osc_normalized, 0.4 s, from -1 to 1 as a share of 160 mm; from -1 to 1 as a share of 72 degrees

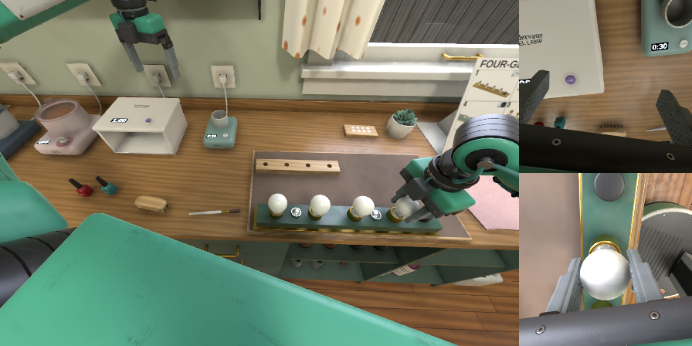R 438 -231 952, 0 0 -100, -87 -49 0, 43. L 556 468 1119, 0 0 -100, 0 -100 0, 110. Base. Camera 126 25 1366, 58 20 -79, 32 -95 0

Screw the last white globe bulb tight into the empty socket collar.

[-0.001, -0.001, -0.002, 0.000, 0.000, -0.346, 0.31, 0.000, 0.000, 0.000, 0.000, 0.000, 0.000, -1.00, 0.000, 0.000, 0.000]
